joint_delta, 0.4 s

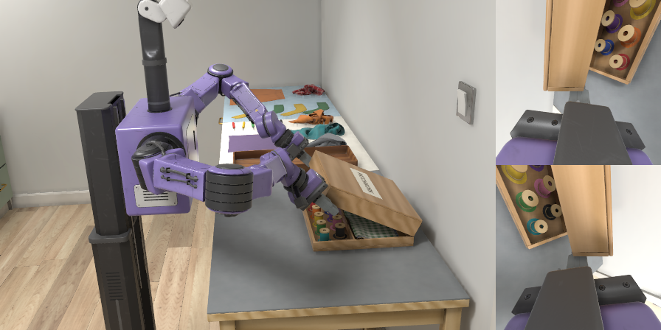R joints 101 56 70 133 -119 -74 19, 507 -129 135, 71 15 -69, 70 1 71, 0. L joints 125 67 45 137 -122 -61 14, 501 201 135, 71 -13 -69, -70 -2 -72, 0. Torso joints 669. Base. Camera 309 -1480 762, -2 94 -34, 100 0 -5

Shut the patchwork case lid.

R458496472514422520532500 L447498481516410516545500 B500500500
